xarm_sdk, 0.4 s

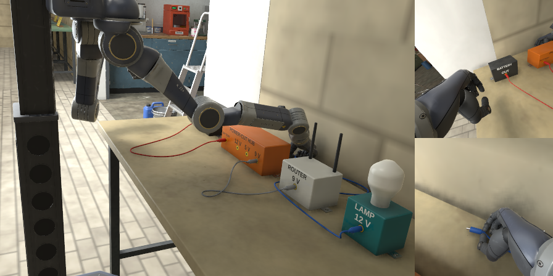R 717 -172 -4, -3 42 -90, 100 8 1, 0, tips 18 36 106, 19 55 107, 7 44 73, -10 40 65, -21 39 59. L 310 329 195, 22 -33 -92, -97 -9 -21, 5, tips 18 -32 106, 18 -62 108, 6 -43 74, -10 -40 66, -21 -39 59. Base. Camera -163 -1212 499, 43 85 -32, 90 -43 7
right.set_servo_cartesian([716.6, -172.0, -4.3, 179.7, -25.2, 94.8])
right.set_gripper_position(0)
right.move_thumb(18.1, 35.7, 105.7)
right.move_index(19.0, 55.1, 107.4)
right.move_middle(6.5, 43.9, 73.4)
right.move_ring(-9.9, 40.0, 64.8)
right.move_little(-21.3, 39.2, 58.7)
left.set_servo_cartesian([309.8, 329.1, 195.2, -167.3, -19.7, -89.3])
left.set_gripper_position(44)
left.move_thumb(17.9, -32.4, 106.1)
left.move_index(18.0, -61.6, 107.9)
left.move_middle(6.2, -43.1, 74.3)
left.move_ring(-10.1, -40.4, 65.7)
left.move_little(-21.4, -39.0, 59.5)
base.move(0.0, 0.0, 0.0)

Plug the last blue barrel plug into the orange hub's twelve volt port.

right.set_servo_cartesian([715.5, -171.8, 34.1, 179.9, -25.2, 94.8])
right.set_gripper_position(3)
right.move_thumb(17.9, 38.0, 105.4)
right.move_index(19.6, 51.9, 106.0)
right.move_middle(6.5, 43.9, 69.3)
right.move_ring(-9.9, 40.0, 60.7)
right.move_little(-20.5, 39.2, 55.1)
left.set_servo_cartesian([310.2, 329.1, 195.2, -167.3, -19.6, -89.3])
left.set_gripper_position(45)
left.move_thumb(17.9, -32.5, 106.1)
left.move_index(17.9, -62.2, 107.7)
left.move_middle(6.1, -43.3, 73.8)
left.move_ring(-10.1, -40.4, 65.8)
left.move_little(-21.1, -39.1, 59.5)
base.move(-0.1, 0.0, 0.0)
